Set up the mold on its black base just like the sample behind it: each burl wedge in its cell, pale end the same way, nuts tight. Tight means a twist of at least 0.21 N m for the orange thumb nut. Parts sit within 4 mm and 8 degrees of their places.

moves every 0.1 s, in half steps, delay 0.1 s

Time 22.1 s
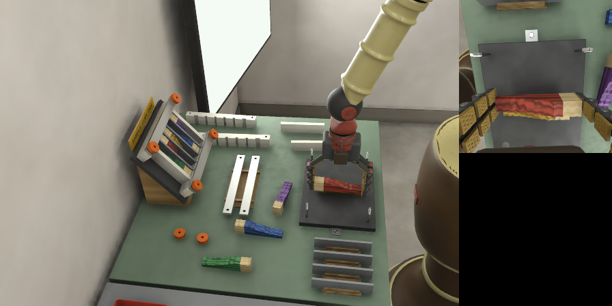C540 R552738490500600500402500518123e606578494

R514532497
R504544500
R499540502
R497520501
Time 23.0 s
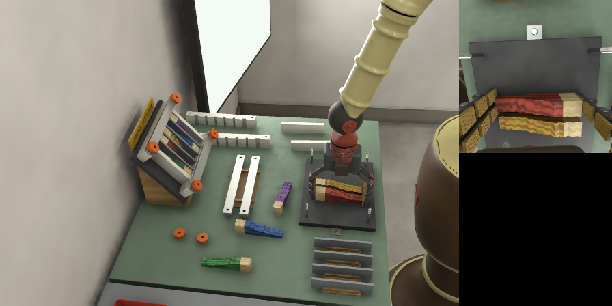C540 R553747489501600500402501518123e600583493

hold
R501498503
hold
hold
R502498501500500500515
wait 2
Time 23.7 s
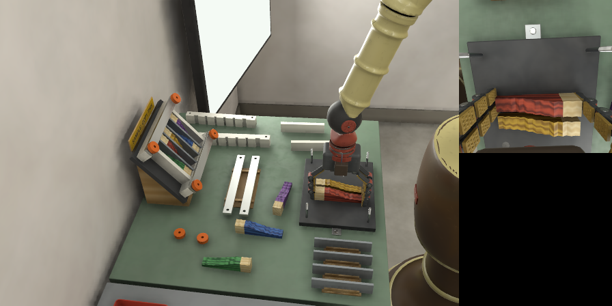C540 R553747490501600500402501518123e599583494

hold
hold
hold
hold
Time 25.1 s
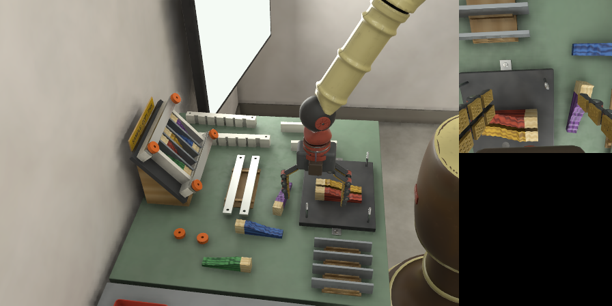C540 R529735476501600501402501518132e593585486

R397492428
R396496430
R394498431
R389498432
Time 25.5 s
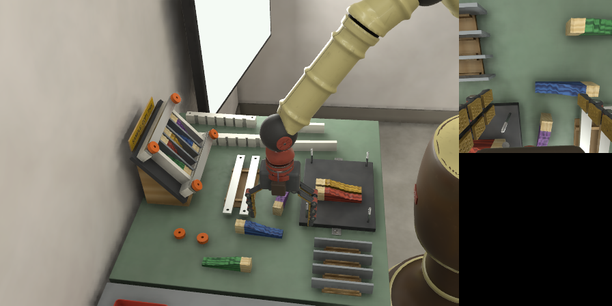C540 R507735460502600501402501518132e580595478

R387496431
R394500436
R407506441
R434510460
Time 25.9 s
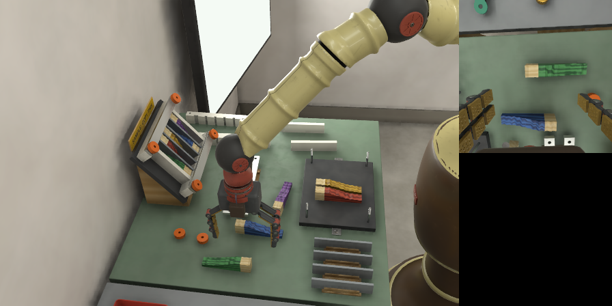C540 R484735446502600501402502518132e567610471

R462510477
R486504492
hold
hold
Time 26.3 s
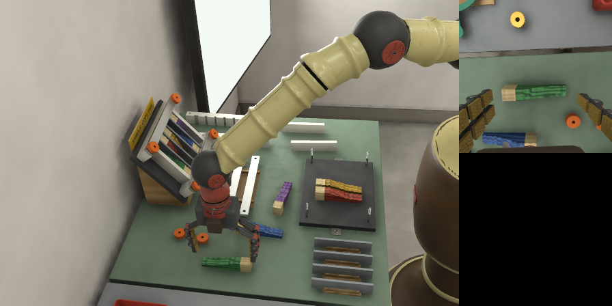C540 R476737441501600501402501518132e564615469

hold
R503514499500502500500
R501532496500506500500
R503546499
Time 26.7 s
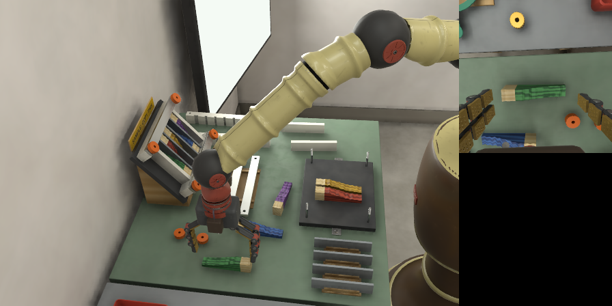C540 R476738441501600501402500518132e564615469

R502546501499504502500
R503536503
R503522503
R502506501
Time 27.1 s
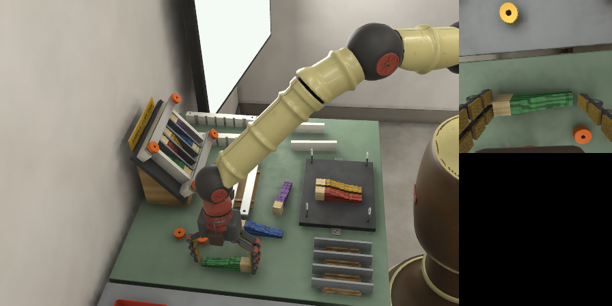C540 R476749441501600501402501522132e561621468

R502500501
hold
R502496501500500500481
hold
hold
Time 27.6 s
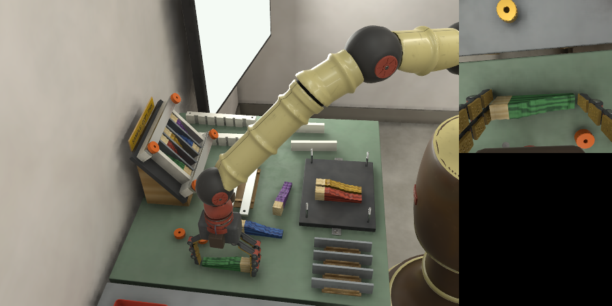C540 R476750441500600501402500522132e561622468

hold
hold
hold
hold
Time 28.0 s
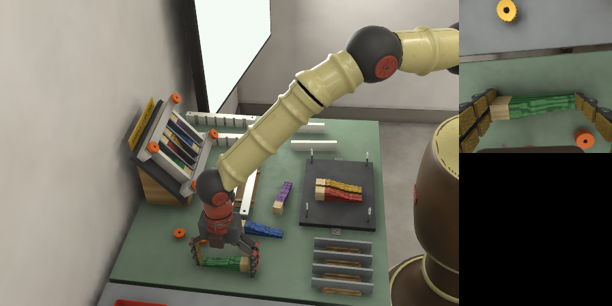C540 R476750440500600501402500522123e561622468

hold
hold
hold
hold
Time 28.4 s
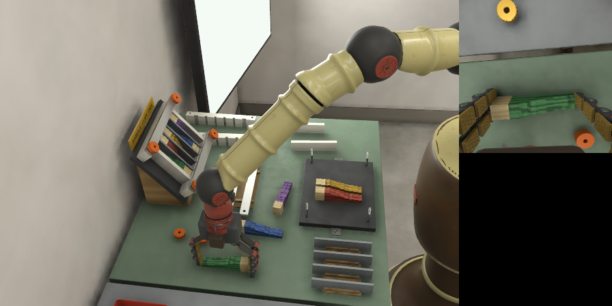C540 R476750440500600501402500522123e561622468

hold
R501482503
R501462503
R510428506
R527406514500498500500
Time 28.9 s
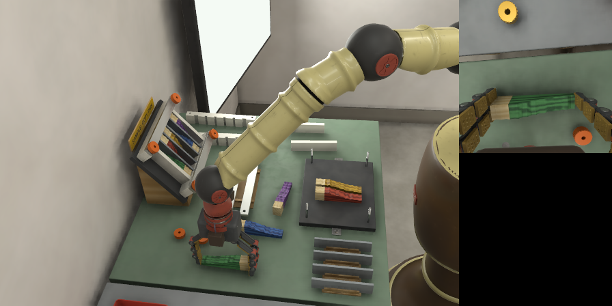C540 R476746441500600500402500522123e563617469

R556404528
R582422542
R606454554
R616480562
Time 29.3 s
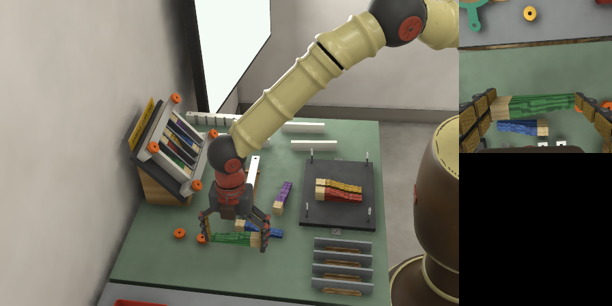C540 R489728447499600500402499521123e577598474

R617496564501498496500
R613496563
R615498563
R616498566
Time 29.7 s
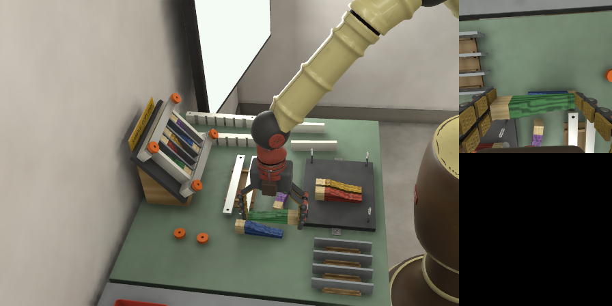C540 R512727460499600500402499520123e591586481

R618496567501498498500
R621494564
R618504560
R608516554
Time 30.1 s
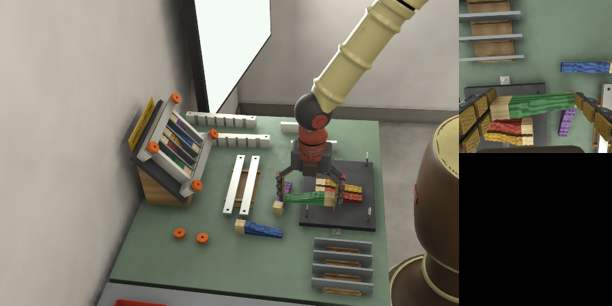C540 R537727473499600500402499519123e607577488

R580530542
R552536526
R527532513501498498500
R514522503
